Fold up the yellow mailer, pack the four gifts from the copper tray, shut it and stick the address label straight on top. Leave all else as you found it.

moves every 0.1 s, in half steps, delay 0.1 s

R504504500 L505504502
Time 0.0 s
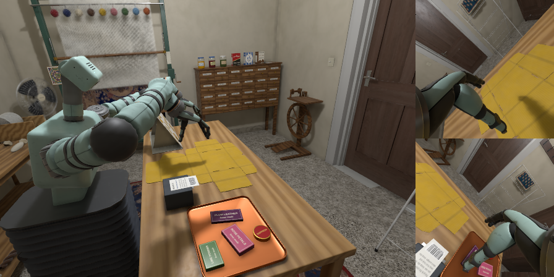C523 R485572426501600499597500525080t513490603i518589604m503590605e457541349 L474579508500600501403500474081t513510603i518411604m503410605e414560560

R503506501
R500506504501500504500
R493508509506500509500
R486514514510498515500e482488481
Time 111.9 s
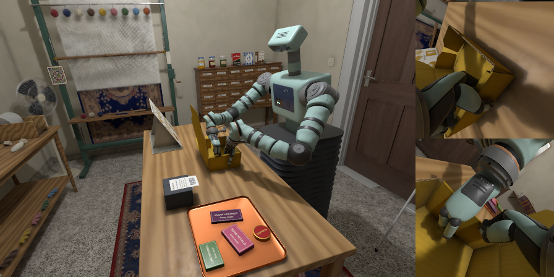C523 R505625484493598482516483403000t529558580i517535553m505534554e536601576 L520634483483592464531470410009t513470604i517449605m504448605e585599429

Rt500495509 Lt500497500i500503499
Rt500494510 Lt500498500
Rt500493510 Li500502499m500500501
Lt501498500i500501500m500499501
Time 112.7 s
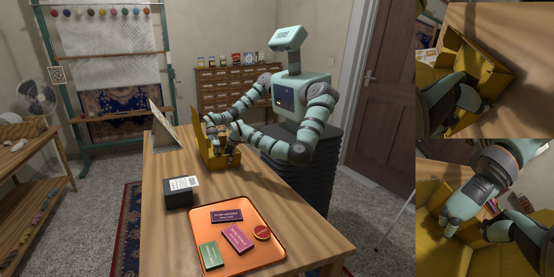C523 R506625484493598481516483403000t529558581i517535553m505534554e536601576 L520634483483592464531471409012t512472604i518448605m504448605e585599429

Rt499489513
Lt501496499i500502500m500501499
Rt499488513 Lt501493498i500505499m500502499
Rt499487513 Lt501492498
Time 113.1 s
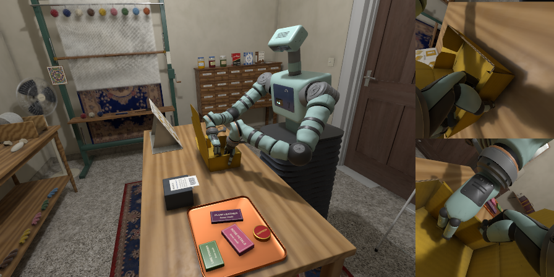C523 R506625484493598481516483403000t529558582i517536553m505534554e536601576 L521634483483592464531470410011t513472604i518448604m504448605e585599429

R502526499t499486514 Lm500502499
R500528500t499486514 Li499505499
R500532500t499485514 Lt500496499
R501534502t499484515 Li500504499
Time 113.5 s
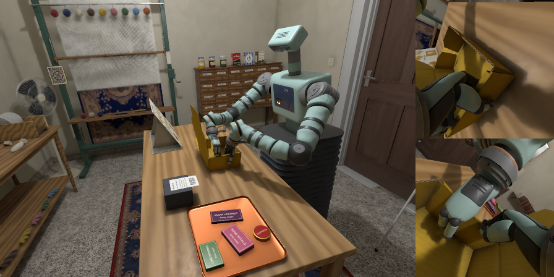C523 R506625484494598481516482403000t528558582i517536553m505534554e536601576 L521634484483592464531470410008t513470603i517449605m503449605e585599429

R499536503 Lt500498500i500502499m500501500
R499538503t500482516 Lm500500501
R499540503t500481517 Lt501499500i500501499m500499500
Lt501499500i500501500m500499500
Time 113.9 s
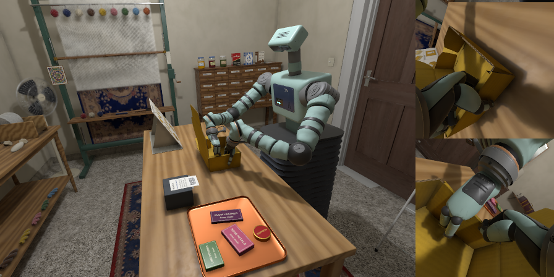C523 R505625484494598481516482403000t528559581i517536553m505534554e537601577 L521634484483592464531470410009t512470604i517449605m503448605e585599429

Lt501500500i501500500
Rt499479518 Li500501500m500501500
Rt499479518 Lm500501500
Lt501498500
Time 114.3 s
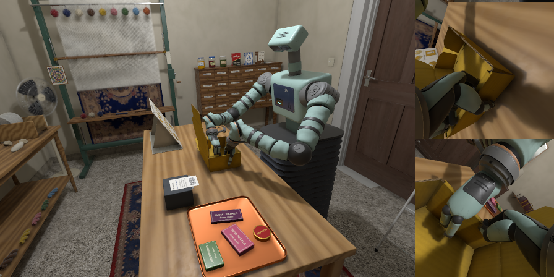C523 R505626484494598481516482403000t528559581i517536553m505534554e537601577 L521634484483592464531470410011t513471604i518448605m503448605e585599429

Rt499478519 Li500502499
Rt500477519i499500500
Rt500476519 Lt501499500
R500530500 Lt501496499i500504499
R501514497t500475519 Lt501490497i499508498m500503499
R500496496 Lt502483494i499512496m500506498
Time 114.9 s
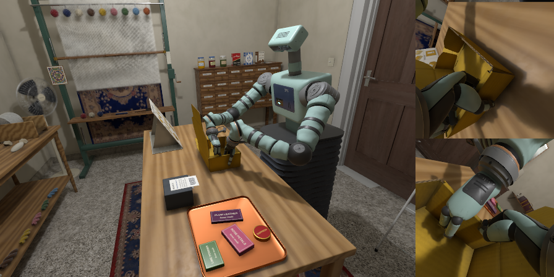C523 R506625484494598481516482403000t528557583i517536553m505534554e537601577 L521634484483592464531470410009t513470604i518449604m503448605e585599429

R500478496506500504500t499475517 Lt502484494i499512496
R500458504503502503500t499477513 Li500513495m500506498
R504438520499506498500t500485507i501499500 Lt501485494
R508430536493514494500t501510494
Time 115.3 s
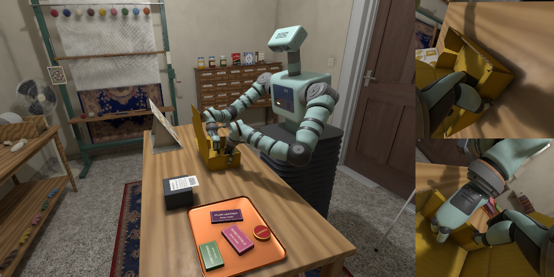C523 R505617484493598483514484402000t528534600i516536553m505534554e534598577 L520634483483592464531471409006t513468603i518450605m503449605e585599429

R513444553489522489500t501517489
R514462566487526484500t501517489
R511472571484528483500t500512491
R510478573484530483500e520524570
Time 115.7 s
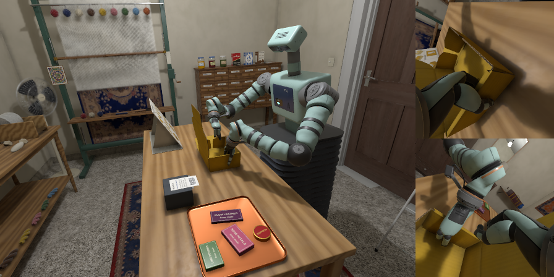C523 R508605495498597475496475403000t529549591i517535553m505534554e533598589 L520634483483592465531471409006t513468603i519450605m503449605e585599429

R508482574486530482500t500505496
R508486572486528482500
R506490573484528483500
R504492574484530483500
